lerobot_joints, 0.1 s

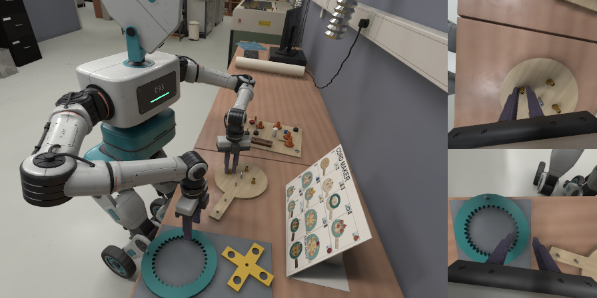R joints 98 49 -108 111 -90 77 -129, 424 -221 54, -1 0 -100, -16 99 0, 56. L joints 76 36 -87 112 -103 90 23, 397 119 32, 0 0 -100, 80 60 0, 20. Torso joints 247. Base. Camera 690 -639 730, -32 74 -59, 89 45 8
{"right_j1.pos": 97.5, "right_j2.pos": 49.5, "right_j3.pos": -108.4, "right_j4.pos": 110.7, "right_j5.pos": -89.6, "right_j6.pos": 76.6, "right_j7.pos": -129.1, "right_grip.pos": 44, "left_j1.pos": 75.6, "left_j2.pos": 35.6, "left_j3.pos": -86.8, "left_j4.pos": 111.8, "left_j5.pos": -102.7, "left_j6.pos": 89.6, "left_j7.pos": 22.6, "left_grip.pos": 16, "t1.pos": 247.1, "forward.pos": 0.0, "left.pos": 0.0, "turn_left.pos": 0.0}

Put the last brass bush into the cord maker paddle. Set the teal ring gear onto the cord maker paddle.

{"right_j1.pos": 97.5, "right_j2.pos": 49.5, "right_j3.pos": -108.4, "right_j4.pos": 110.7, "right_j5.pos": -89.6, "right_j6.pos": 76.6, "right_j7.pos": -129.1, "right_grip.pos": 44, "left_j1.pos": 75.9, "left_j2.pos": 35.6, "left_j3.pos": -86.6, "left_j4.pos": 112.0, "left_j5.pos": -102.4, "left_j6.pos": 89.9, "left_j7.pos": 22.7, "left_grip.pos": 21, "t1.pos": 247.2, "forward.pos": 0.1, "left.pos": 0.0, "turn_left.pos": 0.0}
